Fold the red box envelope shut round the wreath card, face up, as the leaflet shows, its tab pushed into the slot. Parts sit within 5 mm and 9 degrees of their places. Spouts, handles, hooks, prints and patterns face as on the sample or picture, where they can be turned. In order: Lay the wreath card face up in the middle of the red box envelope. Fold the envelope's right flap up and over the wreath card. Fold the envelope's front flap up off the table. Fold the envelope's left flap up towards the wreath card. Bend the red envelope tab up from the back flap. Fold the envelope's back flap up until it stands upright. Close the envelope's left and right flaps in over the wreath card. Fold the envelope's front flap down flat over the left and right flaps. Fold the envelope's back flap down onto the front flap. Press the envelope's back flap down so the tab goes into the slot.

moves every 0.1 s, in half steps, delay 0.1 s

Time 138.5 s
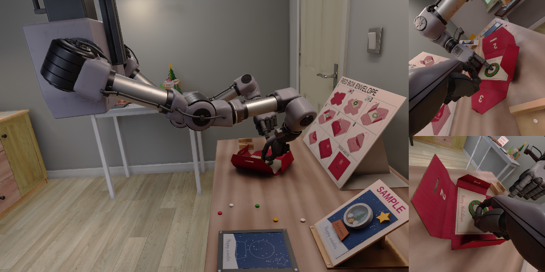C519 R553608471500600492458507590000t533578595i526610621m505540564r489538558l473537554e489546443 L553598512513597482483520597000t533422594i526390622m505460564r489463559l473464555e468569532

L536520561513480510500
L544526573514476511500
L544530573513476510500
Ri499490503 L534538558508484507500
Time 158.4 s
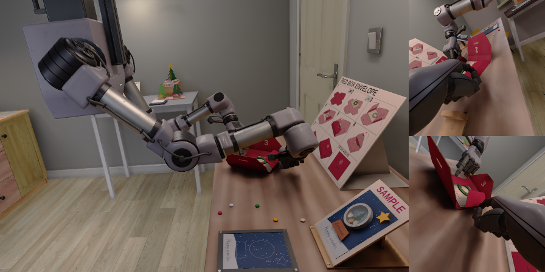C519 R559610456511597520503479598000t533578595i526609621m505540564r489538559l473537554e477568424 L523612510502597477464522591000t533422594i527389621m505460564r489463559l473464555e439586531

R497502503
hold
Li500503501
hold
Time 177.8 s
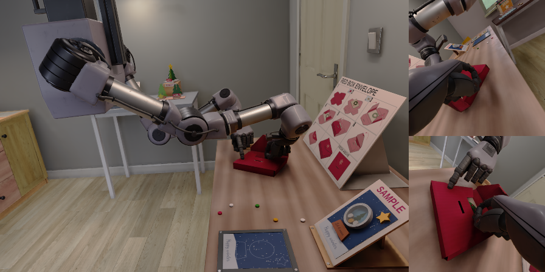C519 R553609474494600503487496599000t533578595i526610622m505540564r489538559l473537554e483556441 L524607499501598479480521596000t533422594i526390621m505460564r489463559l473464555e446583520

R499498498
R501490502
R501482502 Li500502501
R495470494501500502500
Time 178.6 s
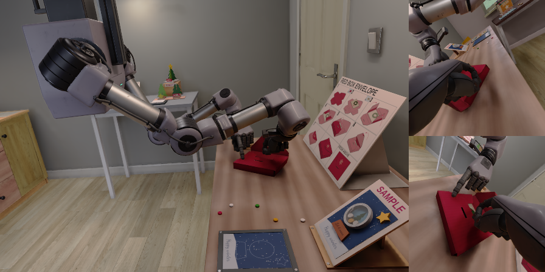C519 R546604467494599514494486599000t533578595i526610622m505540564r489538559l473537554e475567435 L524607499501598479480521596000t533422594i526390621m505460564r489463559l473464555e446583520

R445518442531516506500
R459518456524512504500
R473518473515508503500
R488516489508504504500
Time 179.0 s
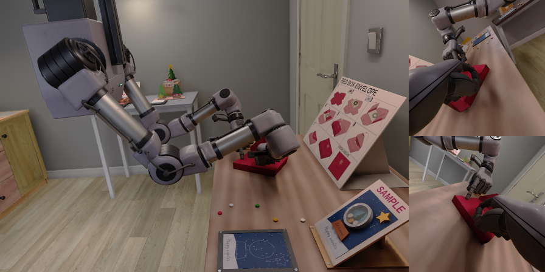C519 R537607459493595531503469595000t533578595i526610622m505540564r489538559l473537554e464577422 L524607499501598478480521596000t533422594i526390621m505460564r489463559l473464555e446583520

R496518495504502502500
R499512498
hold
hold
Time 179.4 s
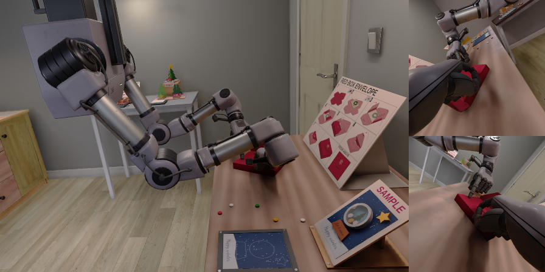C519 R537609458493594533504467594000t533578595i527611621m505540564r489538559l473537554e463578421 L524607499501598479480521596000t533422594i526390621m505460564r489463559l473464555e446583520

L498492501
L500482503
Ri500499500 L502476519i500501500
L506476536i500499499
R500502503 L512478560500502500500i500498499
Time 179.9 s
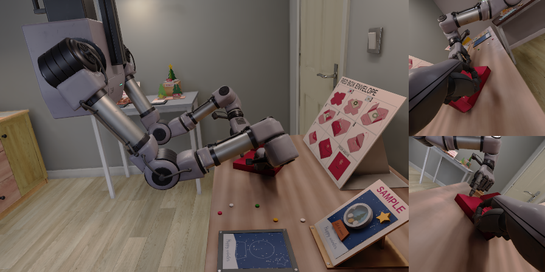C519 R537609458493594533504467594000t533578595i527612621m505540564r489538559l473537554e463578420 L524604500501598479480521596000t533422594i526392622m505460564r489463559l473464555e446583521

Ri500497501 L522478575
L540482584499504496500
L553488581498506494500
Ri500497501 L562492576498506494500
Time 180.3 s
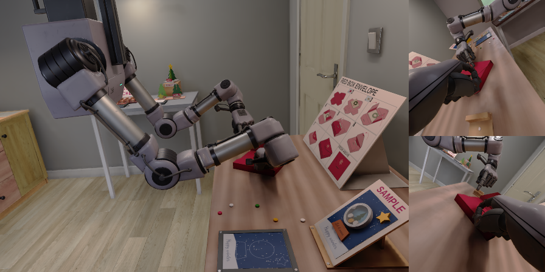C519 R537609458493594533504467594000t533578595i527611621m505540564r489538559l473537554e463578421 L531600517502598479483521596000t533422594i526390621m505460564r489463559l473464555e454578541

L565494561499506493500
Ri500496501 L566500524499506493500
L567502484499506493500
L564504458499506493500
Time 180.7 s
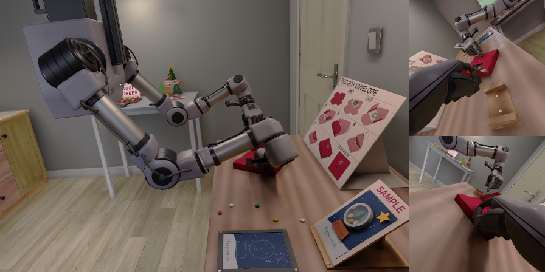C519 R537609459493594533504467594000t533578595i527611621m505540564r489538559l473537554e463578421 L543599527505597477488523597000t533422594i526390621m505460564r489463559l473464555e463571546

Ri500496502 L558504451501506494500
L544504462501506494500
L528500474
L512500490
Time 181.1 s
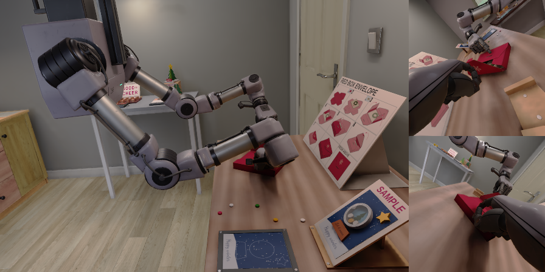C519 R537609458493594533504467594000t533578595i526610621m505540564r489538559l473537554e463578421 L555599518508597476493524597000t533422594i526390621m505460564r489463559l473464555e475562538

hold
Ri500497501 L499500498
hold
hold
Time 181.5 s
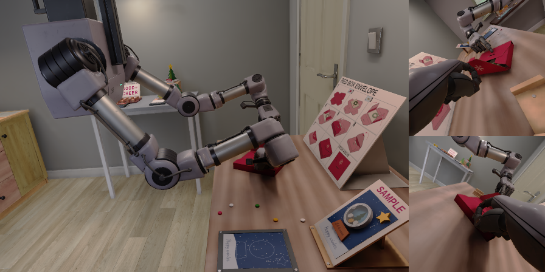C519 R537609458493594533504467594000t533578595i526610621m505540564r489538559l473537554e463578420 L557599517508597477494524597000t533422594i526390621m505460564r489463559l473464555e476560537

hold
Lt500502502
Lt499515515i500501501m500500502
Ri500498501 Lt494544531i500503503m500499505r500499502l500500501
Lt489571529i500505503m500497508r500499504l500500502
Lt486569516m500498507r500498506l500499504
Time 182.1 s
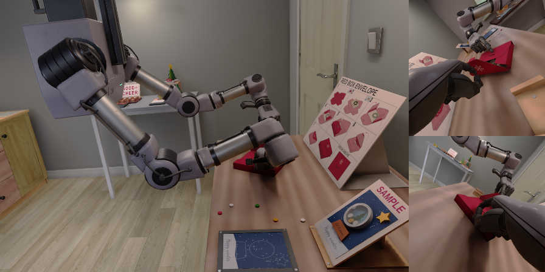C519 R537609458493594533504467594000t533578595i526610621m505540564r489538559l473537554e463578420 L557599517508597477494524597006t530447617i526391623m505459567r489462560l473464555e476561537

Lt487552500m500498505r500498506l500499504
Lt492527495m500499503
Lm500499502
hold
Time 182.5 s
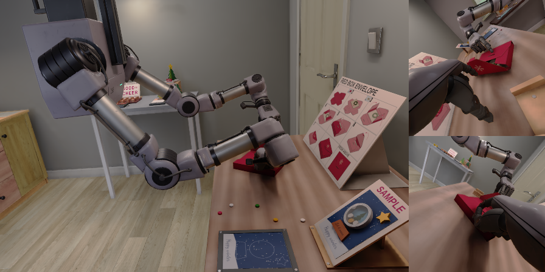C519 R537609458493594533504467594000t533578595i526610621m505540564r489538559l473537554e463578420 L557599517508597477494524597067t516508624i526395624m505457573r489460566l473463559e476561537

hold
Ri500497501
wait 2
L500502497497500500500t499491502i499507502
L499502493t500488502i499511502
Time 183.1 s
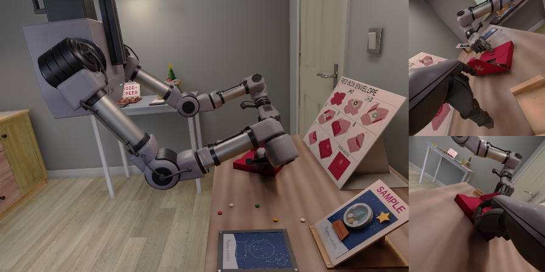C519 R537609458493594533504467594000t533578595i526610621m505540564r489538559l473537554e463578420 L557600517508597476494525597069t515511623i526396625m505457574r489460566l473463559e476560537

L498500488494500499500t500486501i499513501
L497500484492500499500t500487500i499511500
L496502483489500499500t500489500i499509500
L496502480486500499500i499509500
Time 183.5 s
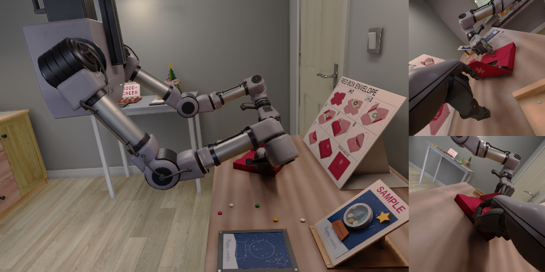C519 R537609458493594533504467594000t533578595i526610621m505540564r489538559l473537554e463578420 L556600513509595470494530595045t515494624i524411626m505457574r489460566l473463559e475561537

L495502478486500499500t500493500i499509500
L495502478487500500500t500494500i500502500r500500499
L497502477487500500500t500482498i499512499m500500497r500500497l500500498
Ri500497500 L498502478487500500500t500501500i500502500m500499500r500499500l500499500
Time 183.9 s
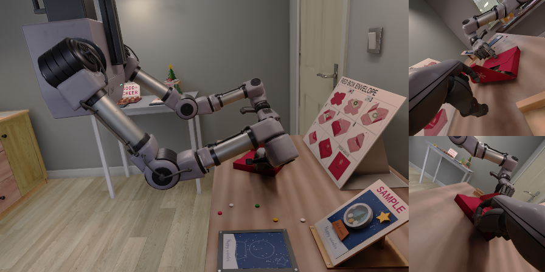C519 R537609458493594533504467594000t533578595i526610621m505540564r489538559l473537554e463578420 L556600509509592462494538592034t515487624i524418626m505457574r489460566l473463559e474563537

L496502480487500500500t500498500i500506499m500500501r500500501
L495502478486500499500t500508501i501496500l500500501
Ri500496501 L496502480489500499500t500503500
L498502481489500499500
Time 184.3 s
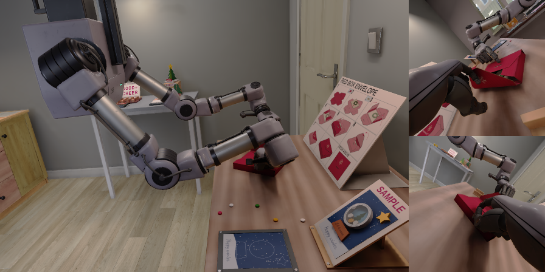C519 R537609458493594533504467594000t533578595i526610621m505540564r489538559l473537554e463578421 L555600504510588454495547588030t515485625i523423625m505457575r489460566l473462559e474563536

L499500486492500499500
Ri500496502 L498500488494500499500
L501500479490500500500
L502500468484500500500
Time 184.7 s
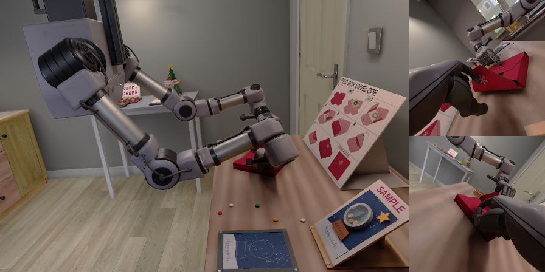C519 R537609458493594533504467594000t533578595i526609621m505540564r489538559l473537554e463578421 L555600501510585449495552585033t515486624i523421626m505457575r489460566l473462559e473564536

Ri500497502 L497502464486500499500
Ri500498501 L491504466
Ri500499501 L487506472497500500500
L487508477
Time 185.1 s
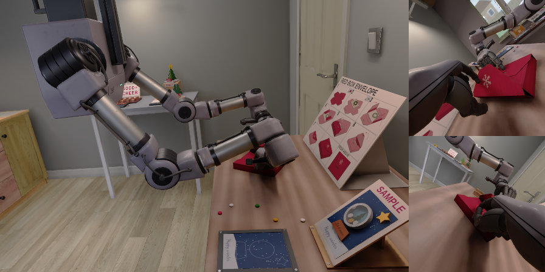C519 R537609458493594533504467594000t533578595i526609622m505540564r489538559l473537554e463578420 L554600493511581442495558581033t515486624i523421626m505457575r489460566l473462559e472565533

L487506484i500499500
L489502486
Ri500498501 L489502486506500501500
Ri500499500 L491502486511500501500
